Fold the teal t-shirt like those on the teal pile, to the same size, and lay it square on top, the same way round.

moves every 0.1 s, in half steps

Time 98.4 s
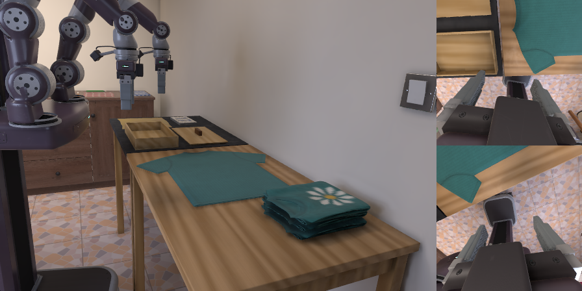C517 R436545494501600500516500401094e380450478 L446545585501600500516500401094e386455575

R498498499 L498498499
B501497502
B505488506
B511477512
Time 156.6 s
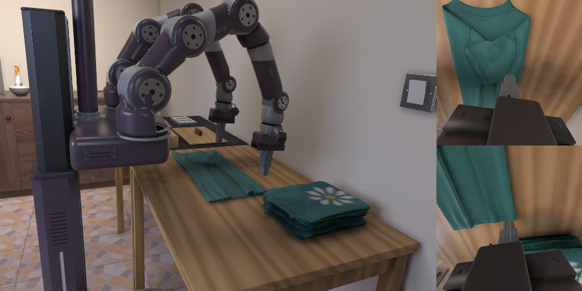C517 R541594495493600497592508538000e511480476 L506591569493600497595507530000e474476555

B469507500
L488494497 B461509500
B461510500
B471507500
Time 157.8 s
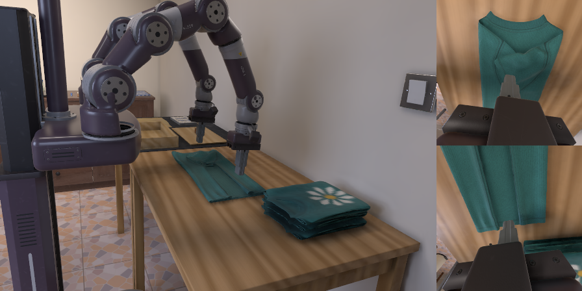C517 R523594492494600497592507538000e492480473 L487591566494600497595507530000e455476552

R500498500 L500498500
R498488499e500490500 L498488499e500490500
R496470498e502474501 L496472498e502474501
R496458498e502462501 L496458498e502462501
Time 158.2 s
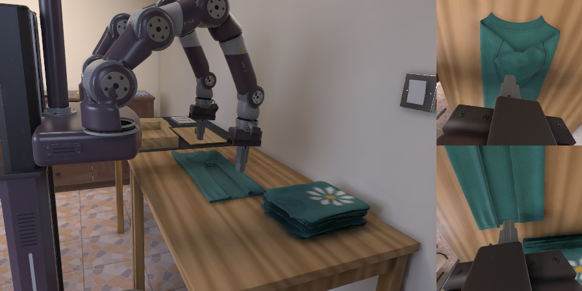C517 R523589492494600497592507538000e492477473 L487587566494600497595507530000e455473552

R498454499e500458500 L498452499e500458500
R498456499e500460500 L498456499e500460500
R501466498e504468502 L501466498e504468502
R499482497e504484502 L499482497e506484502
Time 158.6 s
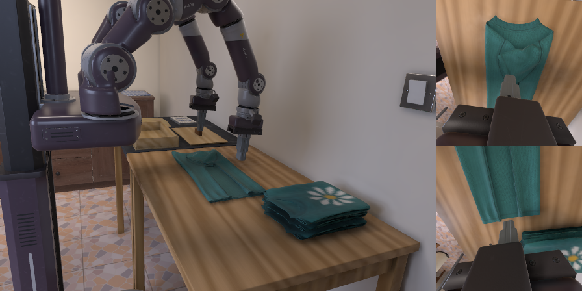C517 R523581492494600497592507538000e492468473 L488579566494600497595507530000e455464552

L498494499
hold
hold
R498498499
R497500501500500500512 L498500499500500500512
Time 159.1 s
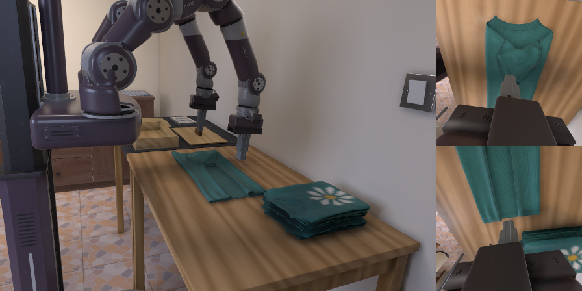C517 R523581492494600497592507538000e492467473 L488579566494600497595507530000e455463552

R495506511 L496508498
R491516522501500498528 L494516498501498498516
R488522534502500496500 L493524495502496496500
R486526538502500496520 L492530494502496496520
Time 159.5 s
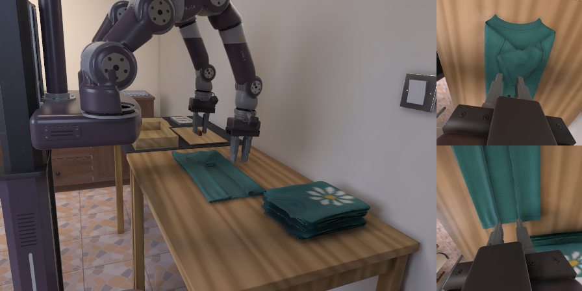C517 R521585497495600497592506538028e492470477 L487582565495600497595506532028e457465553

R486530539502500496500 L489532495502496496500
R485532541504500495522 L491534496502496496522
R484534537504500495500 L491536496502496496500
R489534532502500494519 L492536494502494496520
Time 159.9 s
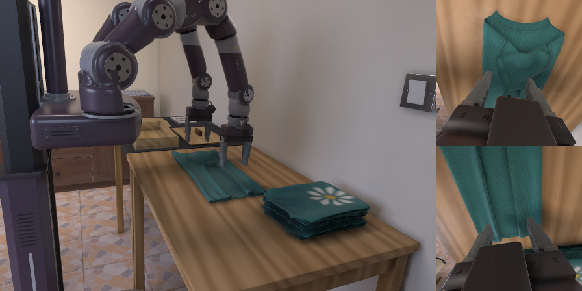C517 R518591505497600498593503538070e491476484 L485589565497600498594504534070e459470554

R492534525 L493536495504494495500
R493532517503500497500 L494538498504496495500
R494532508 L497534497
R496530505503500499503 L495534496
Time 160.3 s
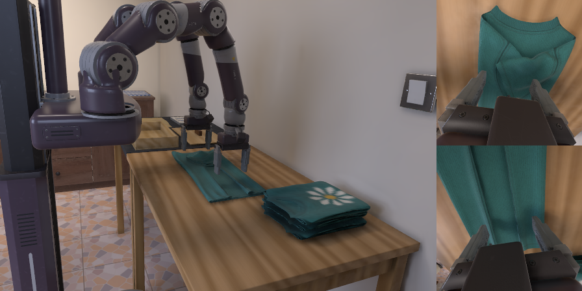C517 R517600510500600500593501538089e491482488 L484599564499600500593501538090e462476554

R497528503 L496530498
R497526501 L496528498500500500503
R498524499 L496526498
R498520499 L497522497
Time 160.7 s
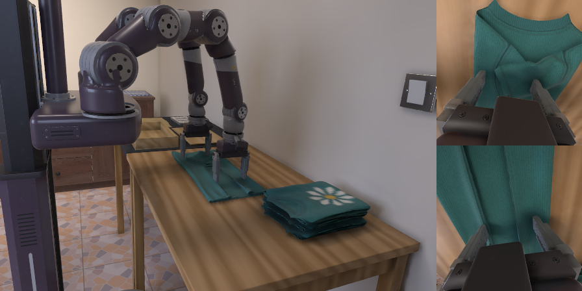C517 R516606511499600500593500538092e493488489 L484605564499600500593501538093e465482556

R498518499 L497518497
R498512499 L498514499
R499508497 L498510499
hold
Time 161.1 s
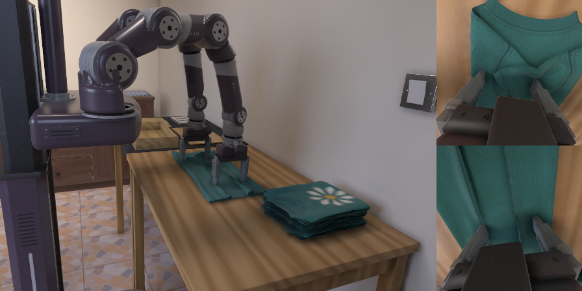C517 R516609511500600500593500538092e493490490 L484609564500600500593500538093e466485556

R498504499
hold
hold
R492504492500504500500 L503502497499504502500
R487504484500510500500 L508502497499510502500
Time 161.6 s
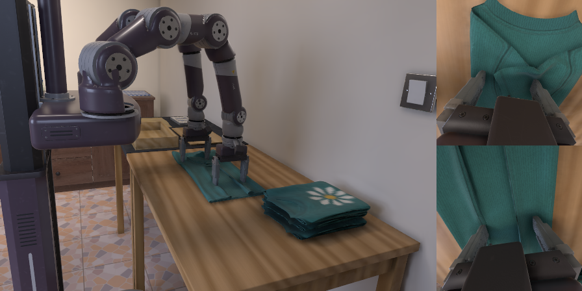C517 R516609510501600501593499537092e493490490 L484610564500600500593500537093e466485556

R483504478497514501500 L511502494499514502500
R479504474497516501500 L513502490499516502500
R478504471499518502500 L515502491499518502500
R474502469499520502500 L517502490499520502500
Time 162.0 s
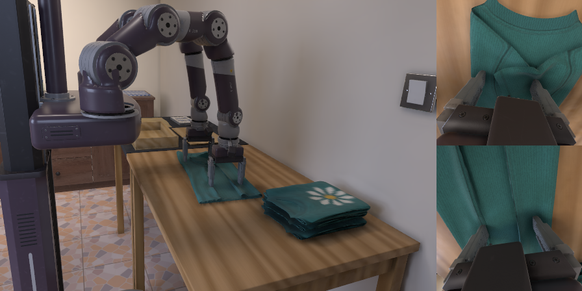C517 R513609506501600500597499525092e493488489 L487609563500600501597500526093e467486554

R472502469499522502500 L519502486497522501500
R472504469499522502500 L521502485497524501500
R469502470499524502500 L521502485499526502500
R468502469497526501500 L522502483499526502500
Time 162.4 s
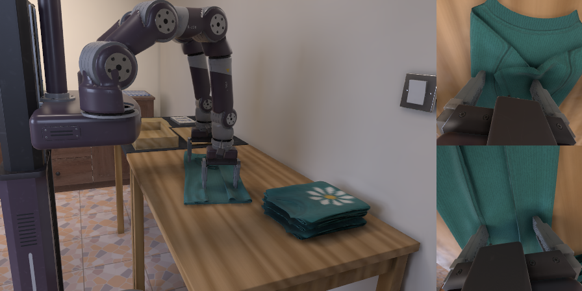C517 R508609501500600501599500511092e492486487 L491609561500600500599500511093e469487552

R467504471497526501500 L525502482500526500500
R466502473499526502500 L524502480499526502500
R466502473499526502500 L525502478499528502500
R466504473499526502500 L525502476499528502500
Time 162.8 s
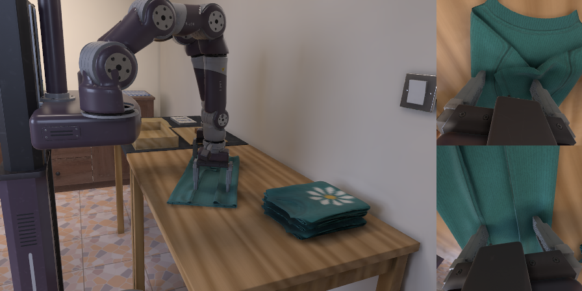C517 R501609494500600500599500489092e491484486 L498609556500600500599500488093e471488549

R465502474499528502500 L526502474499526502500
R464502476499528502500 L526502474499526502500
R467502480499526502500 L524504473500526500500
R467502482499526502500 L522504473500526500500
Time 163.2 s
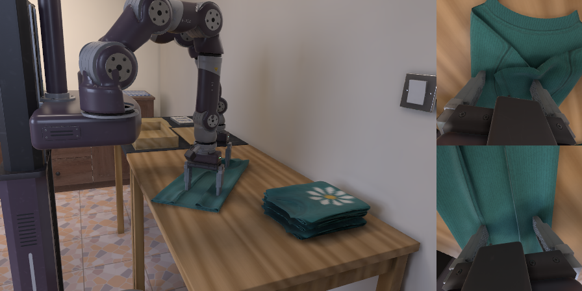C517 R494610490500600500595500469092e488483485 L504609551501600500595499469093e473490544

R468502482499524502500 L522502473499526502500
R470502483499524502500 L522502473499524502500
R473502486500522500500 L521502472499522502500
R474502489500522500500 L519502471499522502500
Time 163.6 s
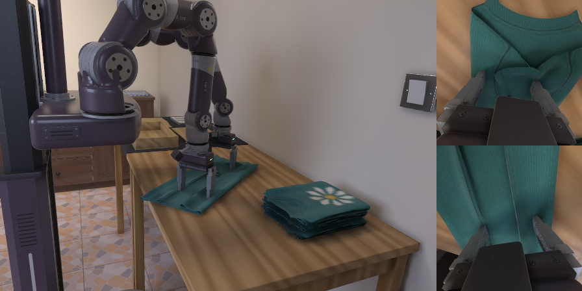C517 R489610487501600500588499452092e485483484 L509609546500600500588500452093e475492540

R476502490499520502500 L517504475501520503500
R478502491499518502500 L515502476502518501500
R480502491499516502500 L512502477500518500500
R483502493499514502500 L509504480499516502500
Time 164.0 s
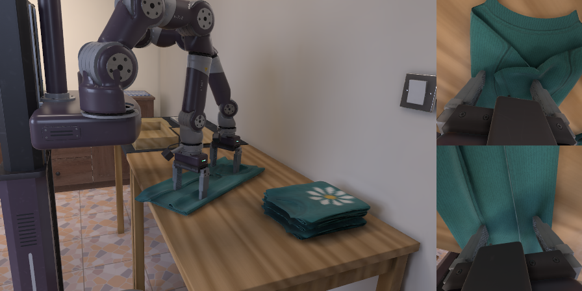C517 R485610486500600500581500441092e483483484 L513609541501600500581500442093e476493537

R489502495500508500500 L504504486
R493502497 L500502494
hold
hold
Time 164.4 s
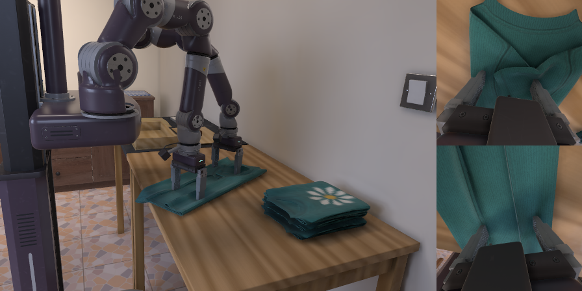C517 R483610485501600500578500437092e482483484 L514609539500600500578500438093e476494536

R493502497499506502500 L501502492502506501500
R489502495499510502500 L506502485502510501500
R485502494500512500500 L509504480499514502500
R483502495500516500500 L509504478499516502500
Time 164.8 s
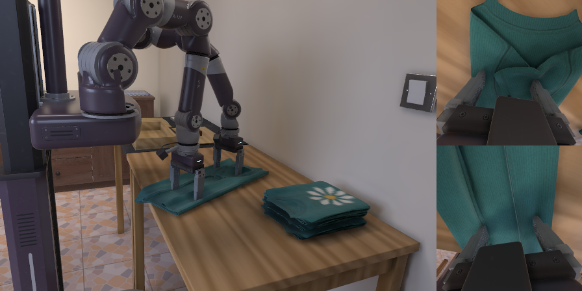C517 R482610485500600500574500433092e482483485 L516609536501600500574499432093e477494534

R481502494499518502500 L511502474501516503500
R481502494499518502500 L512502471501518503500
R480502496500520500500 L513504469502520501500
R480502496500520500500 L513504469500520500500
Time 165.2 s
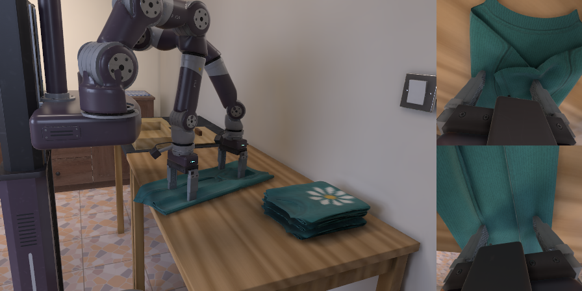C517 R478610484500600500564500423092e480483486 L519609531500600500564500423093e478496530

R480502496500520500500 L511502468499522502500
R481502499499520502500 L512504466501522503500
R483502499499520502500 L510504465502520501500
R485502500500520500500 L509502469500518500500
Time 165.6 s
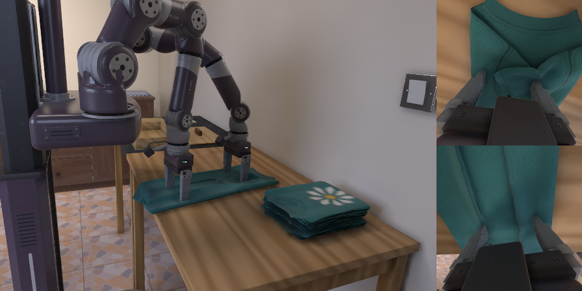C517 R474610484500600500551500414092e478483488 L522609524500600500551500414093e478498526

R486502498500518500500 L508504471500518500500
R487502499500516500500 L507504473502516501500
R489502500500514500500 L505502474501514503500
R489502500499512502500 L503502477501512503500
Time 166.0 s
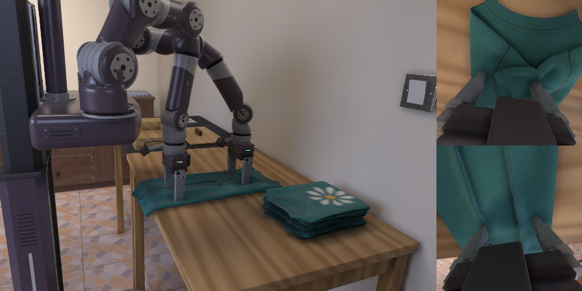C517 R472610484501600500541500409092e476483489 L525609518500600500541500409093e479500522

hold
L497504497500502500500
hold
hold
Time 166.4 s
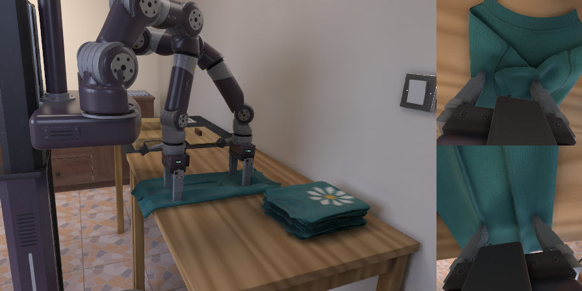C517 R472610484500600500538500408092e476483489 L525609516500600499538499408093e479500521

hold
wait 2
R498488499500496500497 L498490499502506501497
R501474498500492500492 L497476501502512501490
R503468499500488500500 L497468503502514501496
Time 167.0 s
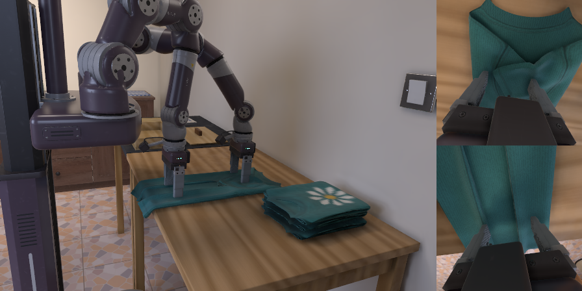C517 R472606484500600500542500409084e475481488 L525606517500600500533500406083e478498521

R503468499500488500500 L498464504500514500500
R505468498500488500500 L500466504500516500497
R507472499500486500495 L502470505500516500493
R510478498498484499500 L501478507500518500500
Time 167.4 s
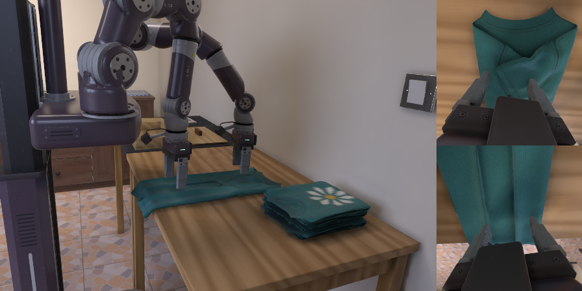C517 R473600484500600501550501413079e474474484 L525600517501600500523500403079e477493522

R514484497498482499495 L501486509499520502495
R522488499500476500500 L502490512499526502500
R530490495500470500495 L503492512500530500496
R539492495500468500500 L505492515501532498500
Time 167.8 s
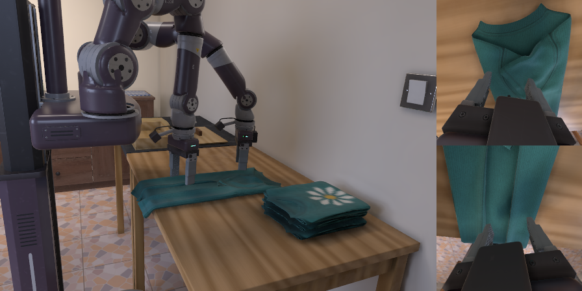C517 R479597483500600500565500424069e476471480 L526598520500600500503500400070e477492524

R549492497500468500496e535494484 L504494517500532500495e500500504
R558492496500466500500 L505494519500532500500
R564494499500466500495 L506496522500532500495
R556496500500474500500 L505496519500528500500
